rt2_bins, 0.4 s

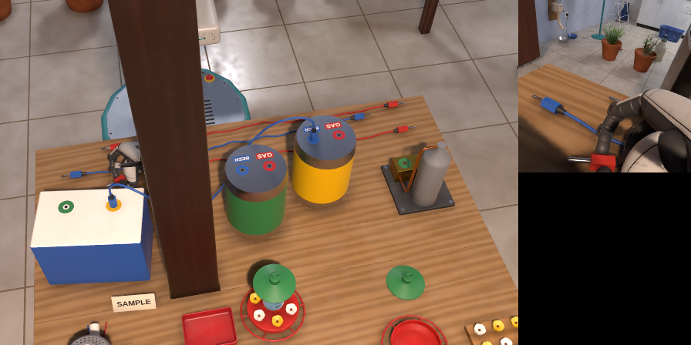R 678 -201 -2, 7 -40 -91, -99 -15 0, 2, tips 23 49 153, 36 82 155, 9 62 101, -14 57 90, -30 56 81. Base. Camera 1889 -34 1563, -59 13 -79, 19 98 1

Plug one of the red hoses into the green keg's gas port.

0 128 128 128 128 128 128 255 128 130 127 128 128 128 128 128 124 128 129 123 128 129 124 128 128 128
